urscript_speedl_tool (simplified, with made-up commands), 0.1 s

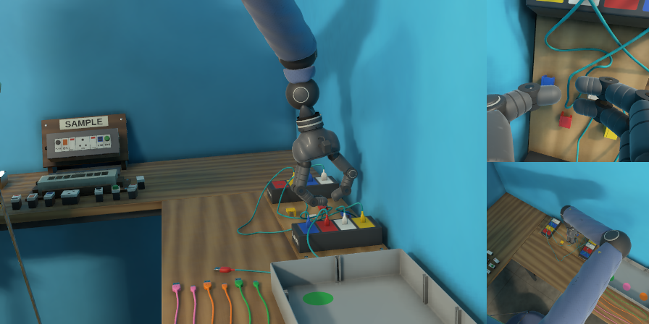R 173 478 1478, 19 98 -8, -96 17 -20, 15, tips 0 -20 159, 15 18 160, -15 18 160. Base. Camera 537, -2 24 97, 100 6 0

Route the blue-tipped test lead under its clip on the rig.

speedl(in_tool([0.001, 0.007, 0.057, 0.00, 0.00, 0.00]), a=5)
rq_move(229)
set_thumb([0.000, 0.000, 0.000])
set_index([0.000, 0.000, 0.000])
set_middle([0.000, 0.000, 0.000])
set_base([0.000, 0.000, 0.00])
